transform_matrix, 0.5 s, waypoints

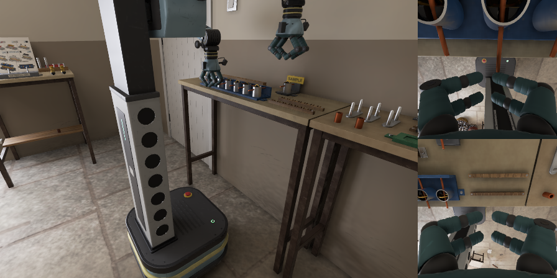R 364 -253 983, -1 1 -100, 0 -100 -1, 12, tips 19 -14 109, 19 14 109, -19 14 109, -19 -14 109. L 286 90 843, 0 0 -100, 0 -100 0, 12, tips 19 14 109, 19 -14 110, -19 -14 109, -19 14 109. Base. Camera -316 -757 1063, 51 74 -43, 82 -57 -1
right matrix: 1.000 -0.004 -0.006 0.364 -0.004 -1.000 0.006 -0.253 -0.006 -0.006 -1.000 0.983; gripper: 0.012; thumb: 0.019 -0.014 0.109; index: 0.019 0.014 0.109; middle: -0.019 0.014 0.109; ring: -0.019 -0.014 0.109
left matrix: 1.000 -0.002 -0.001 0.286 -0.002 -1.000 -0.001 0.090 -0.001 0.001 -1.000 0.843; gripper: 0.012; thumb: 0.019 0.014 0.109; index: 0.019 -0.014 0.110; middle: -0.019 -0.014 0.109; ring: -0.019 0.014 0.109
base: 0.000 0.000 0.000

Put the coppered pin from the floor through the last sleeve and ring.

right matrix: 1.000 -0.003 -0.011 0.365 -0.003 -1.000 -0.003 -0.252 -0.011 0.003 -1.000 0.982; gripper: 0.011; thumb: 0.019 -0.013 0.109; index: 0.019 0.013 0.109; middle: -0.019 0.013 0.109; ring: -0.019 -0.013 0.108
left matrix: 1.000 0.003 0.003 0.307 0.003 -1.000 -0.005 0.090 0.003 0.005 -1.000 0.843; thumb: 0.019 0.015 0.110; index: 0.019 -0.014 0.109
